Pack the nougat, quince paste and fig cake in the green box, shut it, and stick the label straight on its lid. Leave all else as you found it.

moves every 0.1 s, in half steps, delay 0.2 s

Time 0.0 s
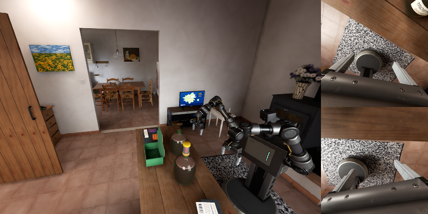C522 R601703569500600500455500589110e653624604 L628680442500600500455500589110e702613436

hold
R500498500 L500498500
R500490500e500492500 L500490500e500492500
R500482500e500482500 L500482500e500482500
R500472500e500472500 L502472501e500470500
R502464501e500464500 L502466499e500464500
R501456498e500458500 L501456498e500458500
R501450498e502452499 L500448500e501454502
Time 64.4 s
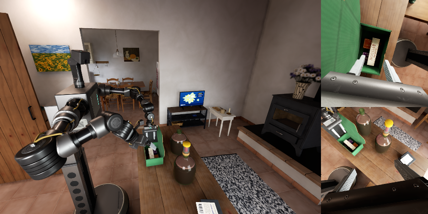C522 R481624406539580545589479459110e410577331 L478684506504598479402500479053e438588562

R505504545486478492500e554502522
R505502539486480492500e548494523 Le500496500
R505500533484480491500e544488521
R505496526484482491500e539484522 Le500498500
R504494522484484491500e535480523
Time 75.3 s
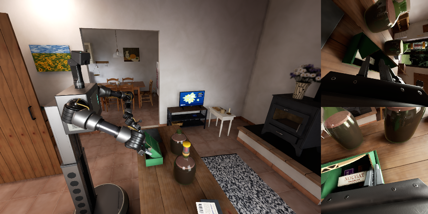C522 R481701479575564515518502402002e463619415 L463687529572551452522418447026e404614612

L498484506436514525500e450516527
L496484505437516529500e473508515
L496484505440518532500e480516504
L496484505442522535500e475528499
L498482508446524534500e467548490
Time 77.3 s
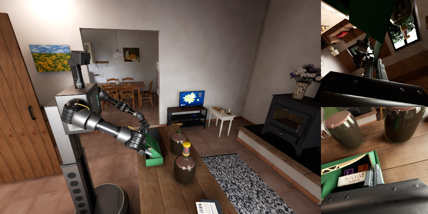C522 R481701479575564515518502402002e463619415 L464676522521500402575435516003e391640601

hold
hold
R500500500500500500512
hold
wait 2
R496498499499498502500
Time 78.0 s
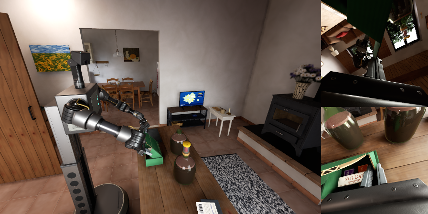C522 R481701479575564516518503402014e463619416 L464676521521500402574435516002e391640602

R490494497499492504500
R482486497499486504500e515468492 L500502500501500498500
R474478496498478506500e522446496 L498504501502500492500
R468474495498470508500e529420509 L494506500503500484500
R472476489495464509500e531402522 L490510499506500475500e493508496
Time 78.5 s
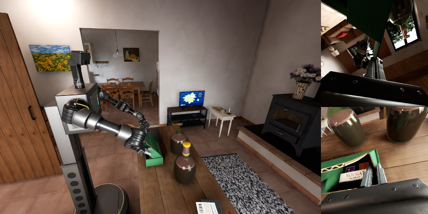C522 R477698478572566522527502404014e466613414 L464676521521500402573433516002e391640602

R479482481492462512500e521418492 L488514498508500465500e492510498
R492488471490460512500e508450438 L488518498509500457500e494506500
R500492465490456512500e497468405 L486520498510500453500
R504494457490448514500e489464390 L489522497512500447500
R507492456487442515540e483460390 L490524497513500443500
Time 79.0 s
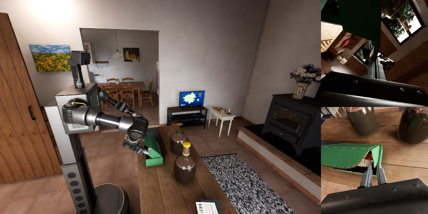C522 R473694472551575541562500422014e470595406 L460680521521500402545411509002e390641602

R524476468479444515540e489442426 L492526498511500441500
R542458485471450512540e500428479 L494528498511500441500
R551450517464454510540e514428538 L496528501511500441500
R546456547458454508540e523446584 L499528502513500441500
R526472566455452510536e524478614 L501526502513500441500
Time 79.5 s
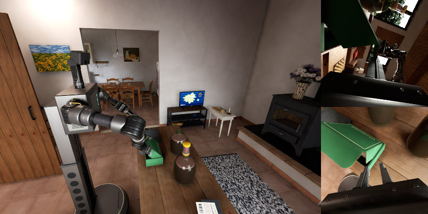C522 R481686468522589539591495459051e469581394 L458687520521500402495400499002e391641600

R505486575457450512500e519496633 L505524504513500441500
R485504577460450515500e511512645 L504526501511500441500
R478506581463450518500e498508660 L508524502511500441500
R472512588467452519500 L508524500513500441500
R471512596474458517500 L510520501512500445500
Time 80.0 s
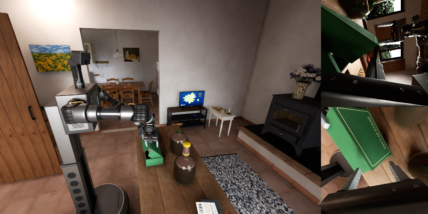C522 R481684488499599510600501504080e472579427 L460694521521500402446417488002e394642597

R471512598484472512500 L510516503510500453500
R476510589492488506500 L510512503508500461500
R483508570498496501500 L506508500507500471500
R488506547e477520548 L503506497504500480500
R495502524e490514520
